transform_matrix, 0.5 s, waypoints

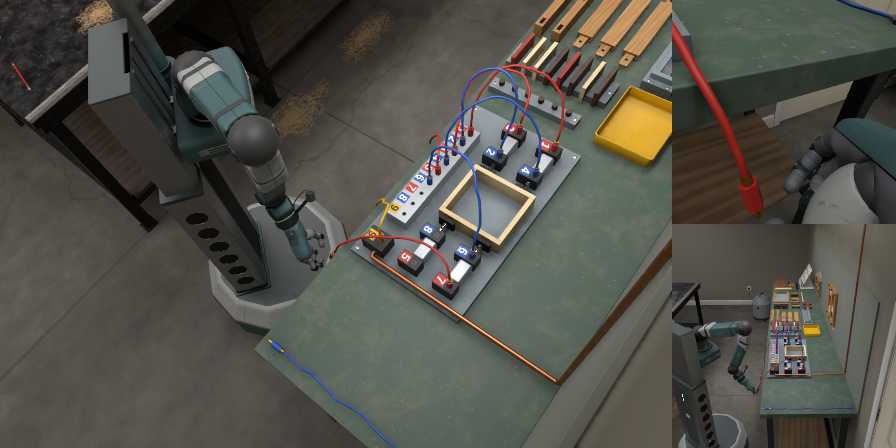R 220 -314 734, 49 -1 -87, -28 -95 -15, 15, tips 17 26 106, 17 68 108, 6 43 74. Base. Camera 327 -1014 2100, -3 50 -87, 96 -22 -16
matrix: 0.822 -0.285 0.494 0.220 -0.324 -0.946 -0.006 -0.314 0.469 -0.155 -0.869 0.734; gripper: 0.015; thumb: 0.017 0.026 0.106; index: 0.017 0.068 0.108; middle: 0.006 0.043 0.074
base: 0.000 0.000 0.000

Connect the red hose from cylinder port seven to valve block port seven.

matrix: 0.849 -0.216 0.482 0.247 -0.261 -0.965 0.027 -0.325 0.459 -0.149 -0.876 0.726; middle: 0.006 0.044 0.074
